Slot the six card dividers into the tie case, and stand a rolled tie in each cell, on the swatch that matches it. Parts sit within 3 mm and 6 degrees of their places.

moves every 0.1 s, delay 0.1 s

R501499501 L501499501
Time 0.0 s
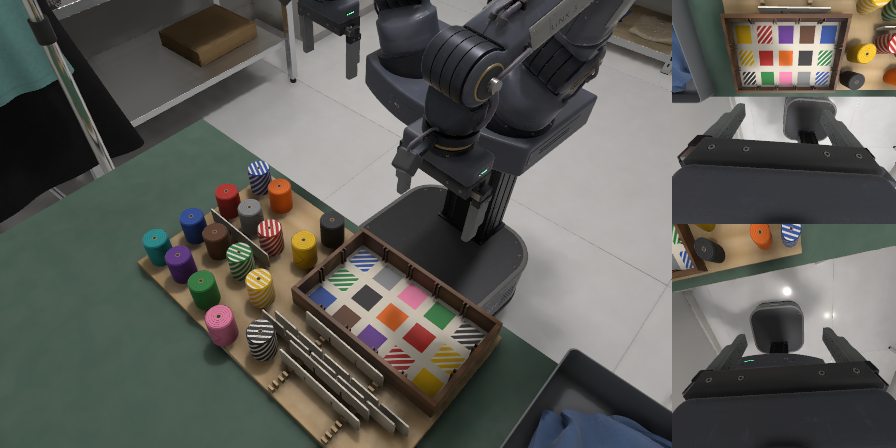C549 R497632462500600500434501575110e509546535 L534636372500600500434500575110e595553416

B505498500
R500500501 B516493500
B530486500
L496501500 B541481500
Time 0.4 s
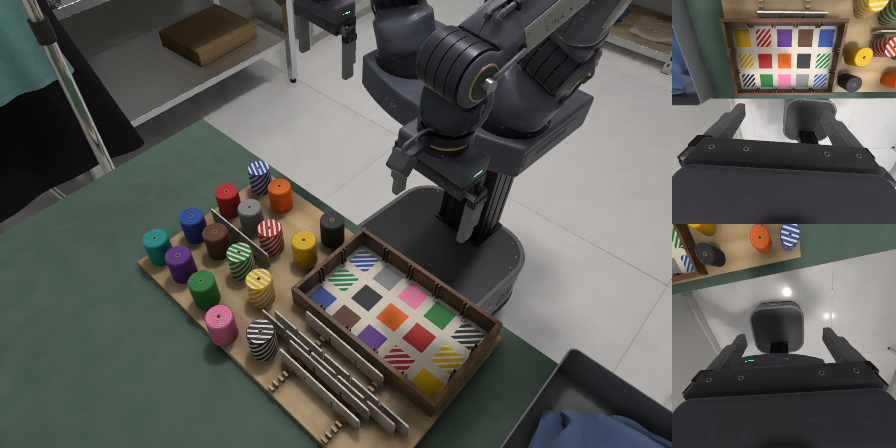C549 R491632460500600500434500575110e502546532 L529636370500600500434500575110e588553414

B547479500
B545480500
B538483500
B524489500
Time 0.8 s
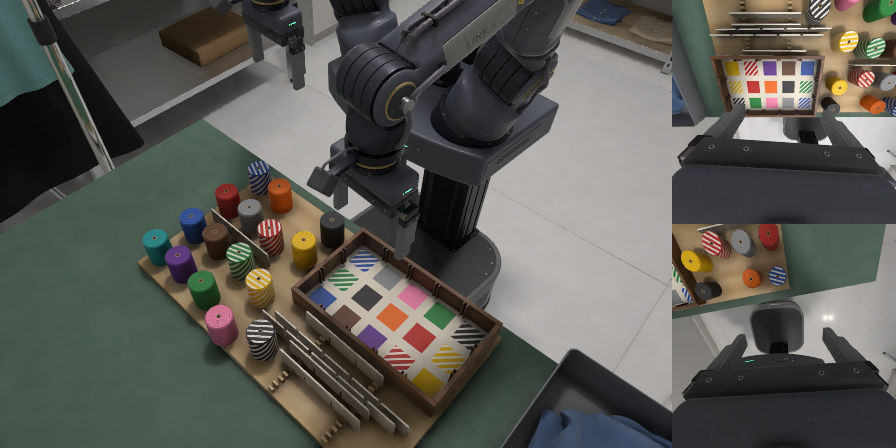C549 R470632453501600500434501575110e482546526 L507636363500600500434500575110e568553408

B509496500
hold
hold
hold
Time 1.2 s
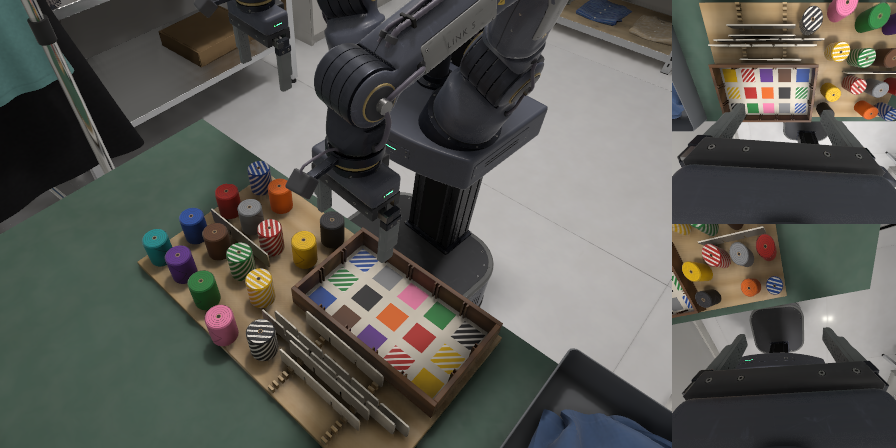C549 R469632453500600500434500575110e480546526 L506636363500600500434500575110e566553407

hold
hold
hold
hold
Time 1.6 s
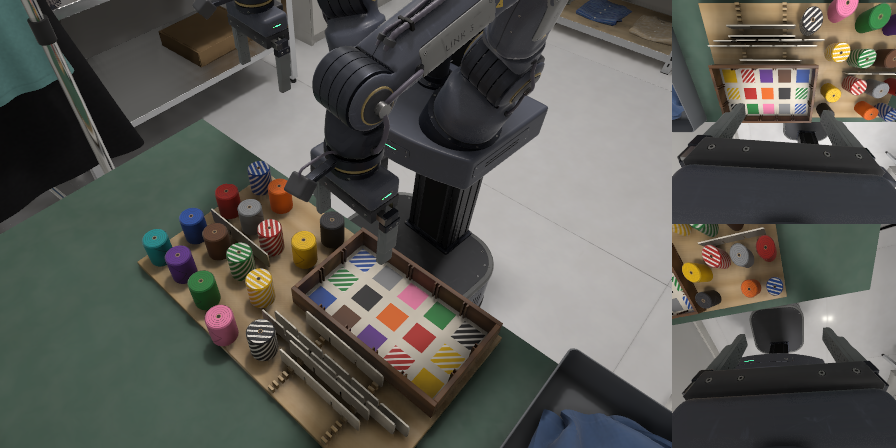C549 R468632453500600500434500575110e480546526 L505636363500600500434500575110e565553407

hold
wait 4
R498500507 L502502497500497500500
R495500515 L503505493500493500460
R490499527 L504508488500488500460
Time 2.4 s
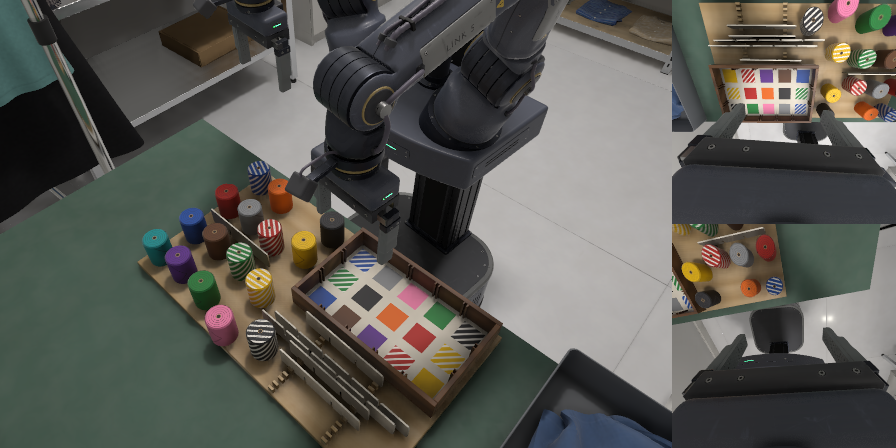C549 R468632454500600500434500575110e480546526 L505636362500600500433500574110e565553407

R486499539 L506510484500484500460
R484499546 L507511482500482500500
R483499550 L507512481499482500460
R482499551 L506512481499482500460
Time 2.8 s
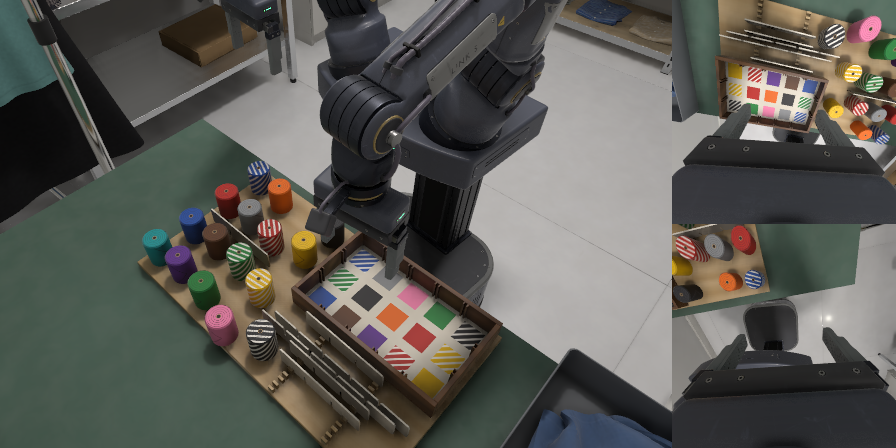C549 R461632472500600499434501575110e486546544 L508641354500600501416500555080e562556403

R481500552 L507512480500481500460
R482500550 L507512481500482501460
R483499548 L508513481500482500460
R486499540 L507512482500482500463
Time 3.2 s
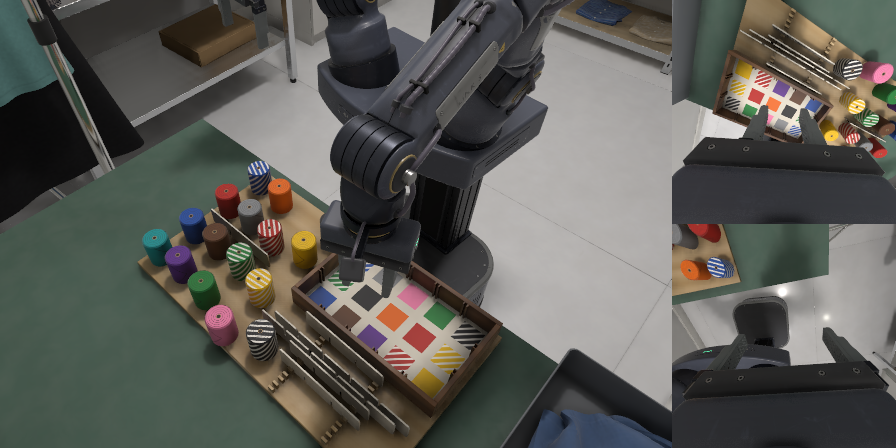C549 R454632494500600499434501575110e496549557 L510647345500600501404500529030e559560399

R489500532 L507512481499482500500
R493500523 L507512480499482500500
R496499515 L507512480500482500500
R498499506 L507511481500482500500
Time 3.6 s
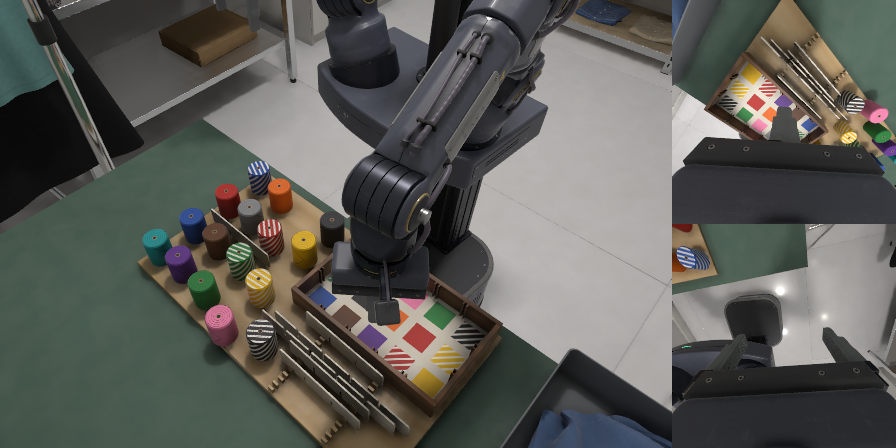C549 R449632506500600499434501575110e501550561 L513653337500600500400500502000e555565394

L507512481499482500500
L507512481499482500500
L507512481500482501500
L507512481500482501500
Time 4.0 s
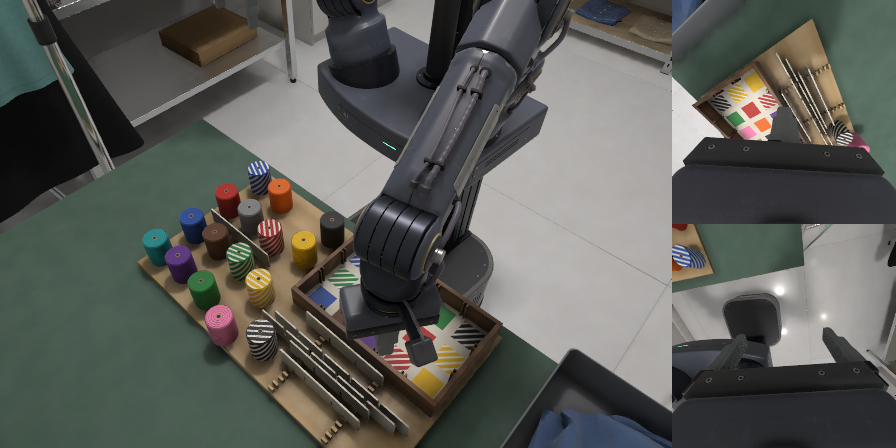C549 R449632507500600500434500575110e501550561 L516658328500600500403500475000e552570389

L507513481500482500500
L506513481499482500500
L507515481499482500500
L507517481500482500500
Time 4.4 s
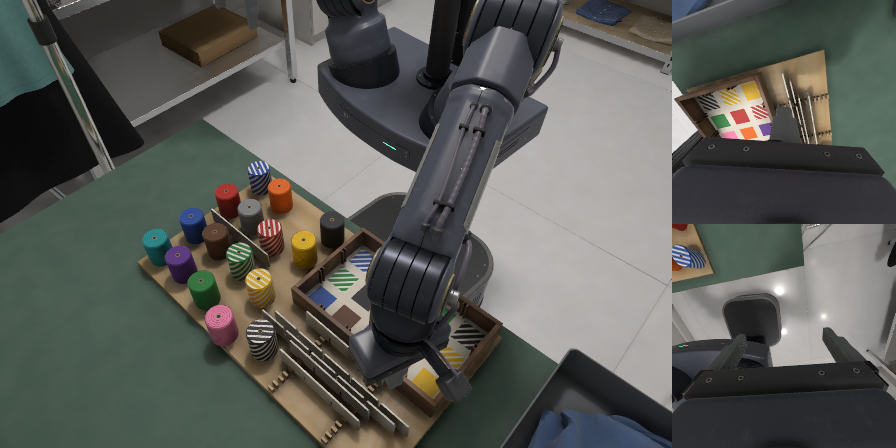C549 R449632507500600500434500575110e501550561 L518664319500600500414500449000e549578384

L507520481500482500500
L506523484500485500500
L505522488499489500500
L503517494499493500500
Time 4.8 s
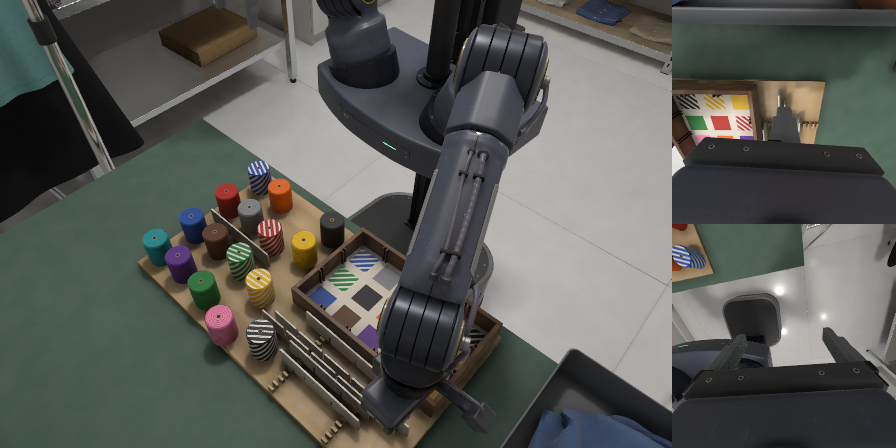C549 R449632507500600500434500575110e501550561 L520674312500600501428501430000e547588379

L501511498
L500505500
hold
hold
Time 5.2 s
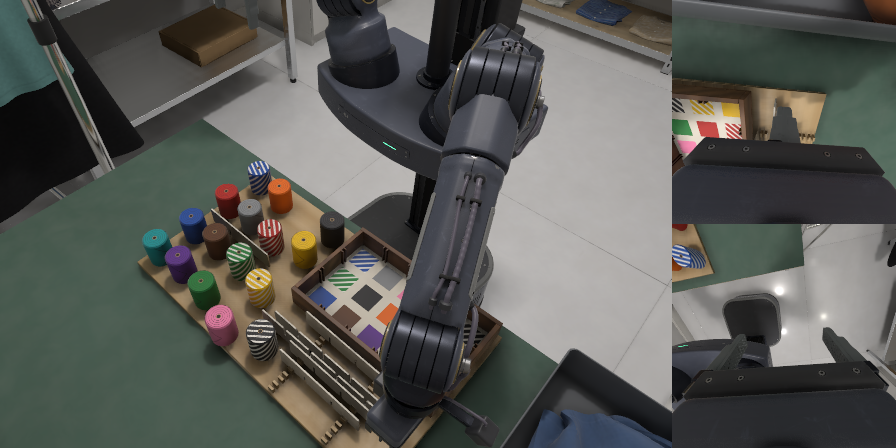C549 R449632507500600500434500575110e501550561 L521678310500600500431500427000e547590378

L501499501
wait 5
R501499502 L500498501
hold
hold
L501499501
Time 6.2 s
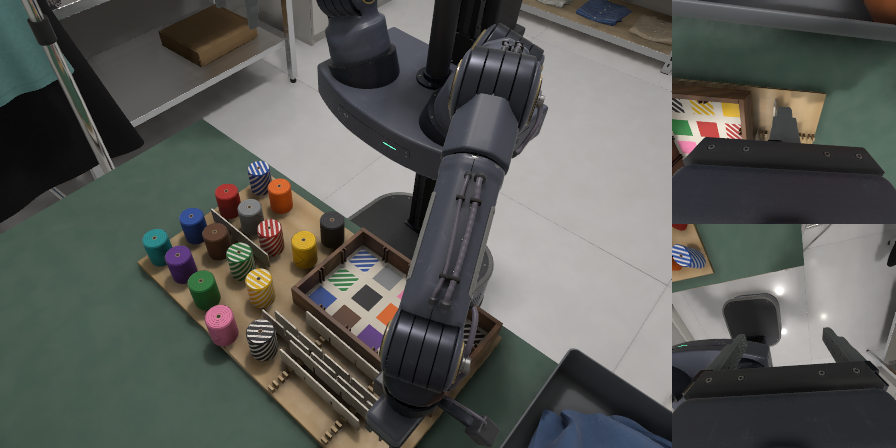C549 R449632507500600500434500575110e501550562 L521678310500600500431500427000e547589378

hold
L501500501
L500505501
L500511501
L500515501
L499515502
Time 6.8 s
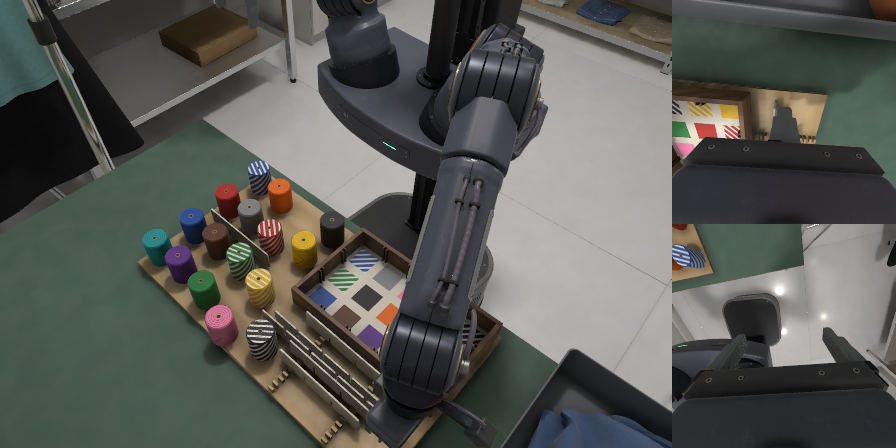C549 R449632507500600500434500575110e501550562 L521682310500600500431500427000e546591377

L497509503
L495503505
L493500508
L491499510
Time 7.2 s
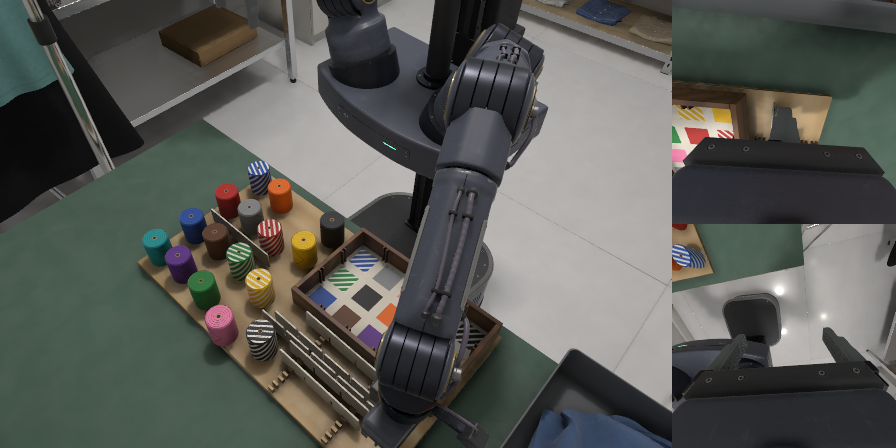C549 R449632507500600500434500575110e501550562 L519685312500600500431500427000e545592377

L490499510
L491499510
L493498508
L495497505
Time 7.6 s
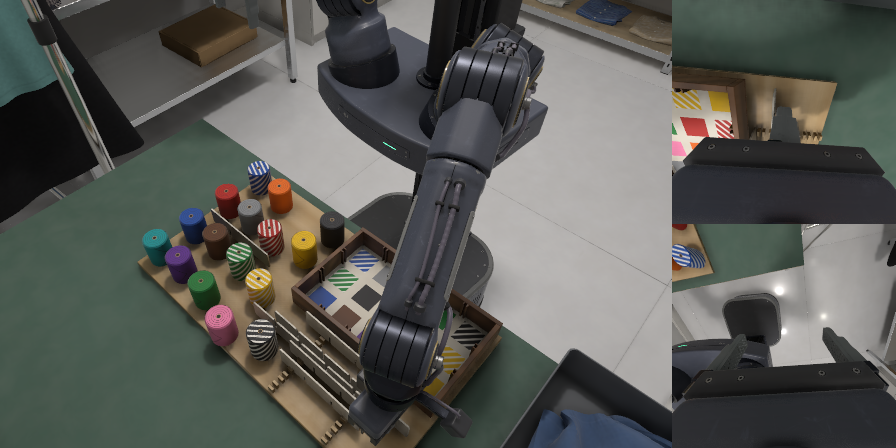C549 R449632507500600500434500575110e501550562 L515685316500600500431500427000e543590379

L498490503
L500484501
L501483500
L501486500
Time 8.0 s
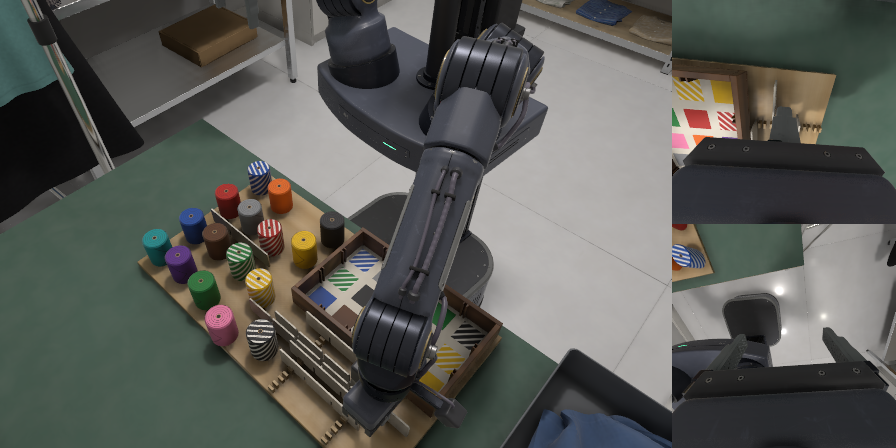C549 R449632507500600500434500575110e501550562 L514682317500600500431500427000e543588380

L501492500
L501497501
hold
hold
hold
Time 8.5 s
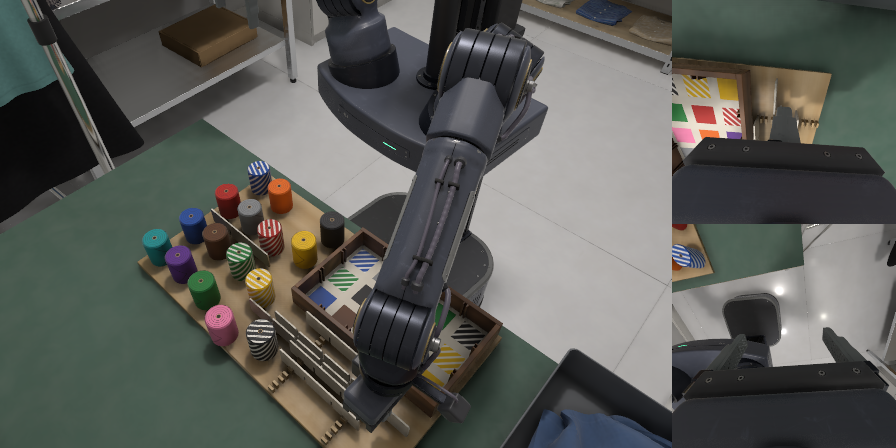C549 R449632507500600500434500575110e501550562 L514678316500600500431500427000e544586381

L500494501
L501488501500499500515
L502481501
L504479502
L508487504500501500500
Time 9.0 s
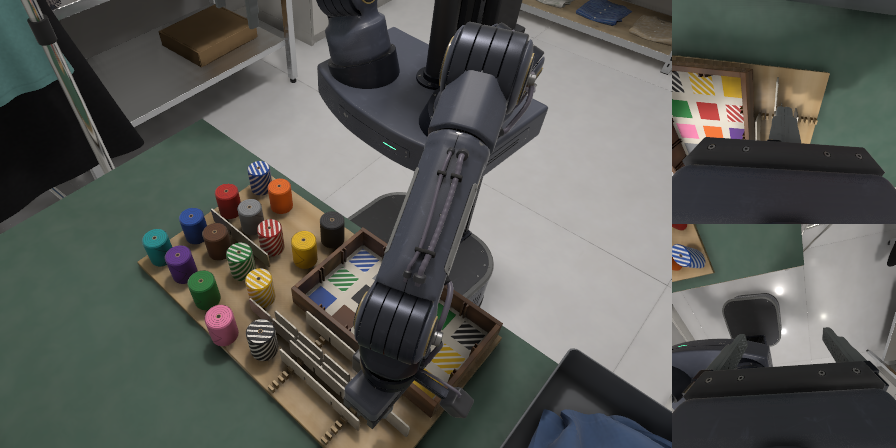C549 R449632507500600500434500575110e501550562 L515673316500600500432500427013e545583383

L510499505
L509512504
L505518502
L502517502
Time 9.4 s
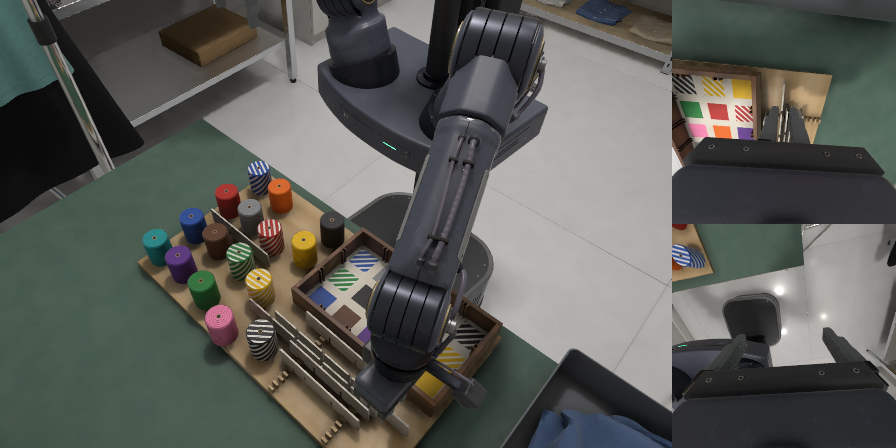C549 R449632507500600500434500575110e501550562 L518674318500600500431500427015e546582383

L501511501
L501504501
hold
L500499501
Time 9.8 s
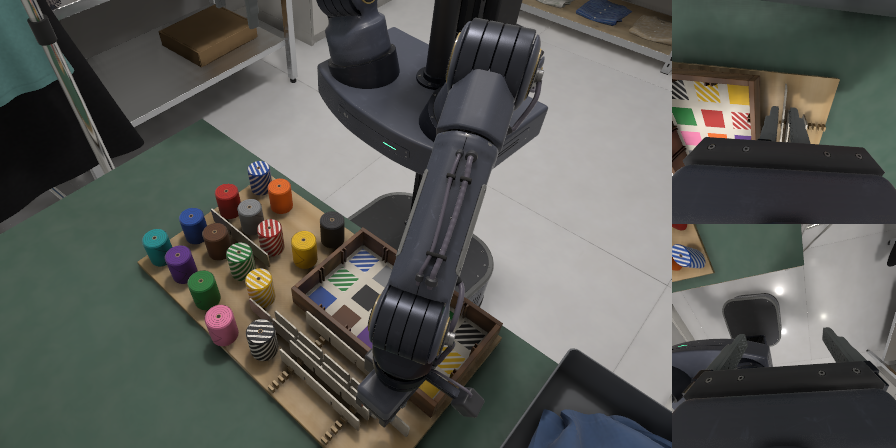C549 R449632507500600500434500575110e501550562 L518678318500600500431500427015e546583382

hold
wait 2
L501503501
L500507500500501500500
L500512500
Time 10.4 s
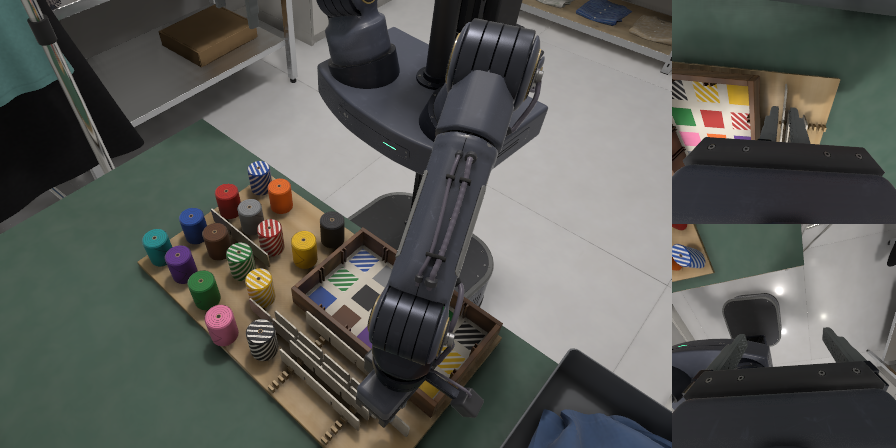C549 R449632507500600500434500575110e501550562 L518680318500600500431500428015e546584381

L500514500
L500512501
L500506501
L500502501
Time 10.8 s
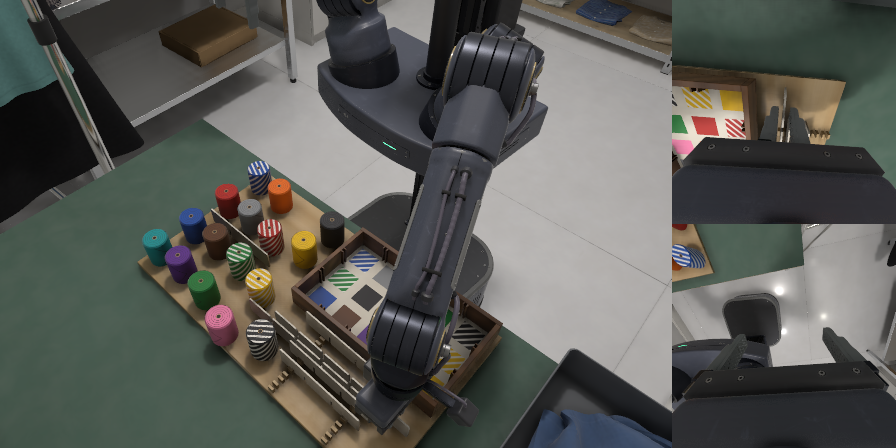C549 R449632507500600500434500575110e501550562 L518685318500600500431500428015e545587380

L501500501
L501500501500500500485
hold
hold
hold
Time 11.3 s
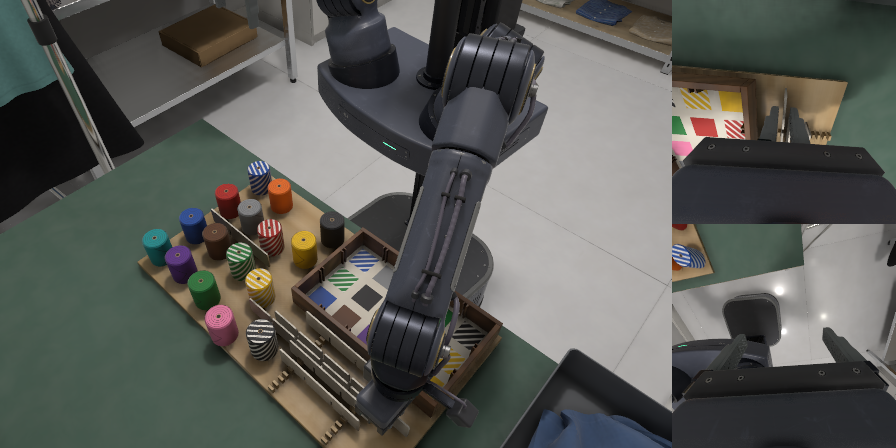C549 R449632507500600500434500575110e501550562 L518685318500600500431500428010e545587380

hold
hold
hold
hold
L500492501
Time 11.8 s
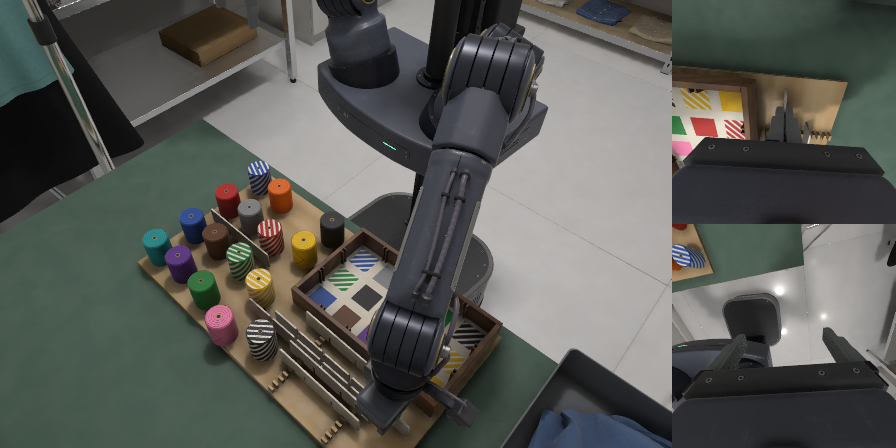C549 R449632507500600500434500575110e501550562 L518685318500600500431500428001e545587380

L500483501
L500471501
L501463501
L504463503
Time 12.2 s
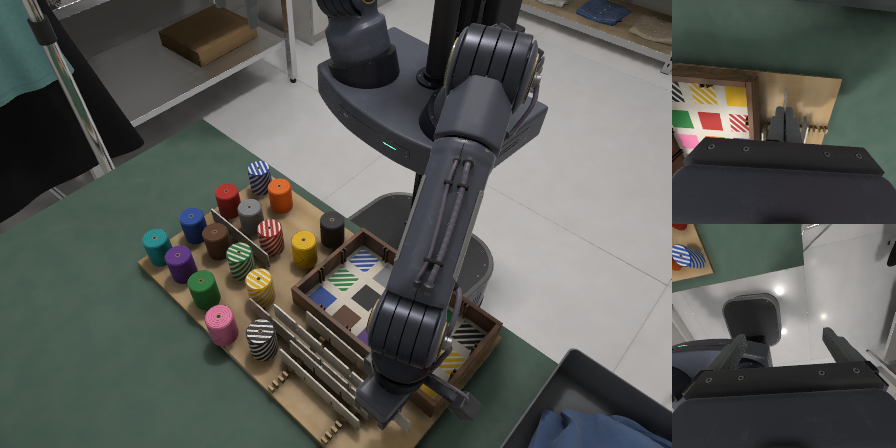C549 R449632507500600500434500575110e501550562 L518677318500600500431500428001e546581383

L508470508
L518479520
L528487531
L533495536
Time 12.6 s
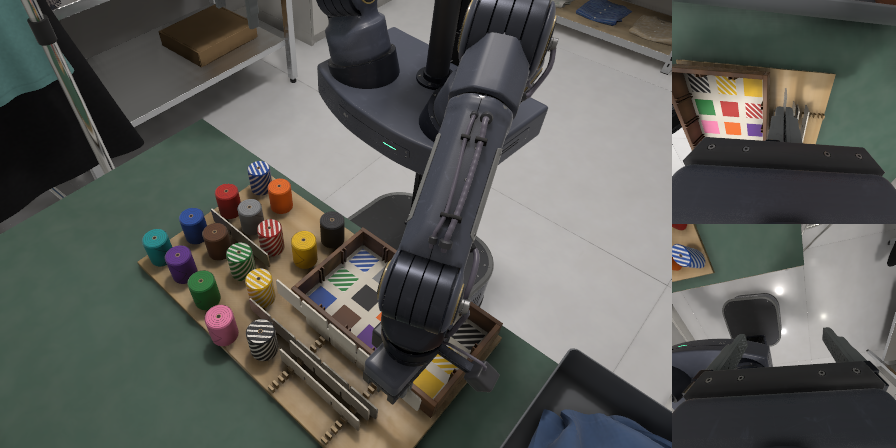C549 R449632507500600500434500575110e501550562 L524665324500600500431500428001e553570390

L533504536
L525514527
L516519517500499500500
L508517508
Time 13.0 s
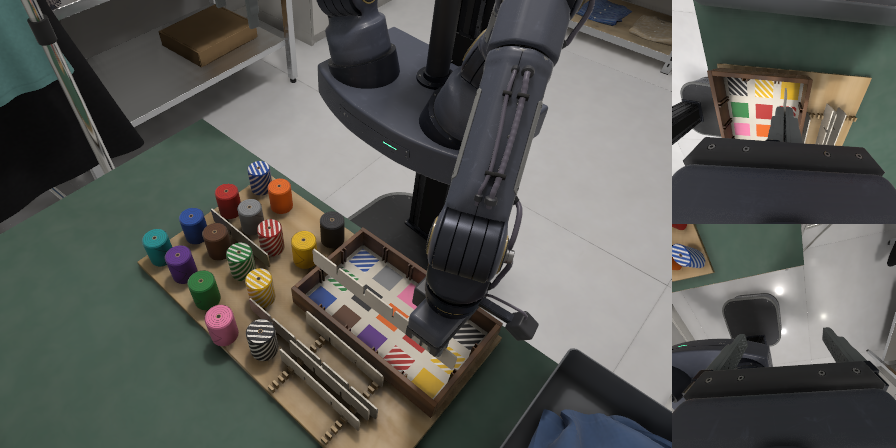C549 R449632507500600500434500575110e501550561 L536669336500600500431500428001e559563395

L503512503
L500506502
L500501501
hold
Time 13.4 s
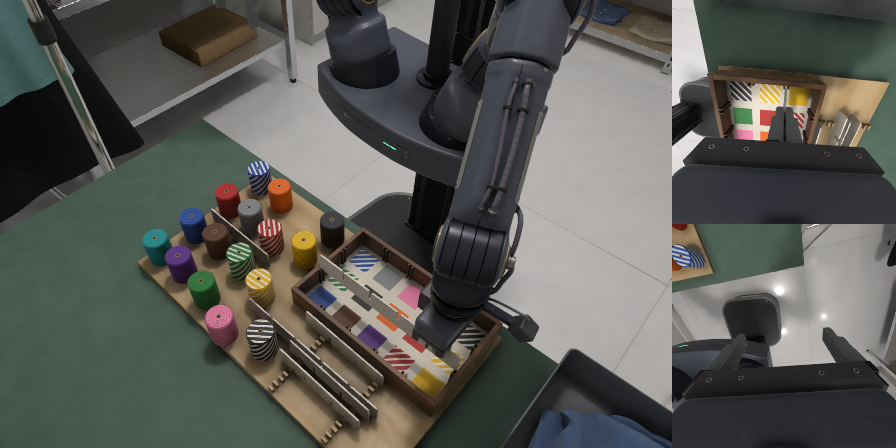C549 R449632507500600500434500575110e501550562 L537673338500600500431500427001e559564394

hold
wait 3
L500500501500501501500
L500501500
L501504500
